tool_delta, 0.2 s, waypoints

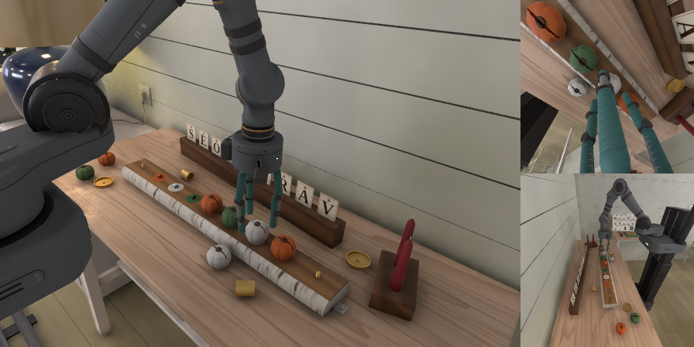R 2 468 627, 0 100 0, 67 0 74, 66. Base. Camera 570, 1 49 87, 100 -3 0

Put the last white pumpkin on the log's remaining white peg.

R519460484500500500505
